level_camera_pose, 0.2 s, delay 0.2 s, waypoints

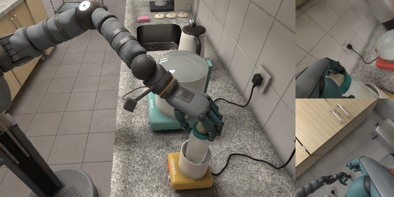R -311 293 208, 66 -2 75, 71 -30 -63, 96, tips 15 -12 123, 21 106 124, 4 106 125, -13 107 122, -28 104 102. L 125 416 309, 36 93 -9, -76 35 55, 48, tips 16 -15 124, 21 -77 125, 4 -79 126, -12 -72 122, -28 -73 110. Camera 647, -2 69 73, 100 3 0
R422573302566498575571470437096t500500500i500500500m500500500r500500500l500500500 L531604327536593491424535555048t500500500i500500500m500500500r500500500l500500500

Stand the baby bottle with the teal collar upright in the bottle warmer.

L531614327536593491424535555034t501480496i499512498m500508498
